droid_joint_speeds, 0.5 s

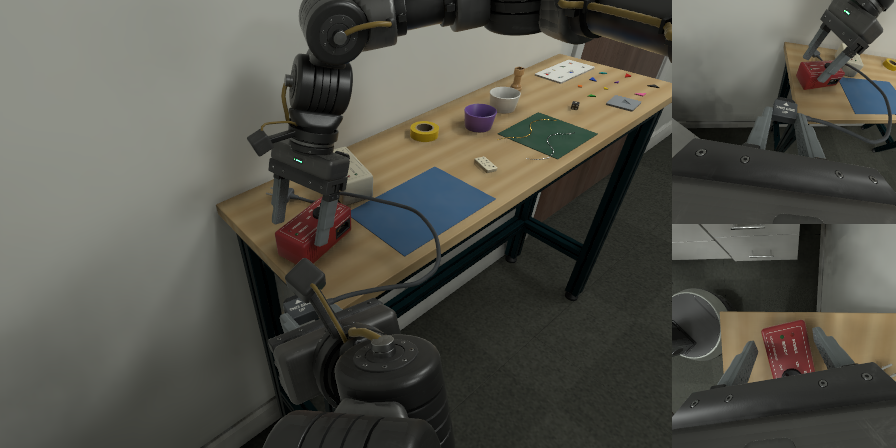R joints 91 67 -100 84 -66 14 -129, 530 -496 62, 17 28 -94, 85 -53 0, 78. L joints 71 -11 -95 88 -23 -45 -87, 481 -294 99, 46 -73 -51, -85 -53 0, 33. Torso joints 688. Camera 392 20 496, 12 -76 -63, -99 -12 -4

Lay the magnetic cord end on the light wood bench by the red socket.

[0.56, -0.06, -0.19, 0.61, -0.27, -0.08, 0.98, 0.43, 0.00, 0.00, 0.01, 0.00, -0.01, 0.00, 0.00, 0.82, -0.002]
